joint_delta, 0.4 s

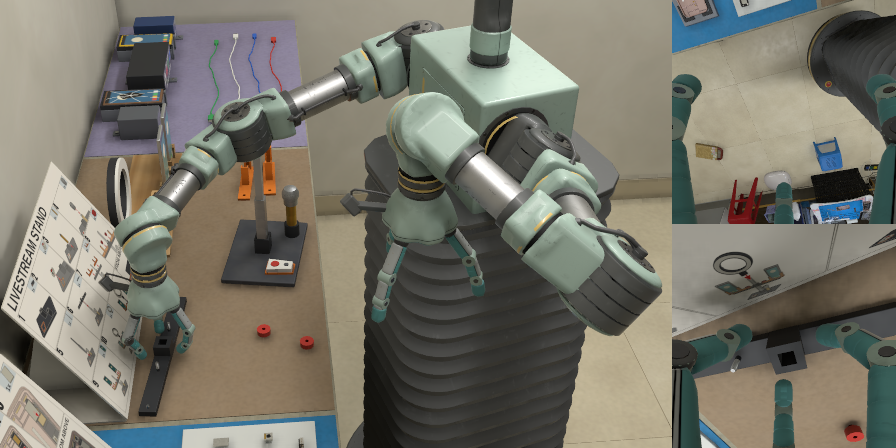R joints 77 2 -97 44 -121 90 -7, 619 -40 837, 0 0 -100, -92 -39 0, 63, tips 0 -39 146, 34 20 146, -34 19 146. L joints 120 73 -81 127 -119 149 -89, 303 350 1189, 0 0 -100, 0 -100 0, 142, tips 0 82 147, 71 -41 147, -71 -41 147. Torso joints 407. Base. Camera 715 1197 1959, -27 -76 -59, -94 34 -1

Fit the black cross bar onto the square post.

R500500500500500500500468t500519500i485491500m515492500
